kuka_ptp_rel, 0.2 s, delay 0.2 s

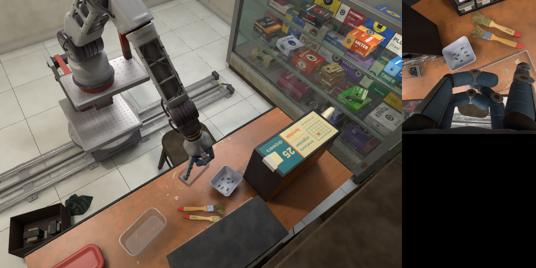R joints -12 37 106 23 16 94, 916 163 144, 34 18 -92, -17 -95 -25, 48, tips 18 28 101, 18 93 138, -18 7 146, -18 21 98. Torso joints 362. Camera 1253 -147 966, -45 36 -82, 58 81 4

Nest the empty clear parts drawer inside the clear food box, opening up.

PTP_REL {A1 5.38, A2 1.17, A3 -1.45, A4 3.22, A5 1.83, A6 -8.04}
GRIP(53.4)
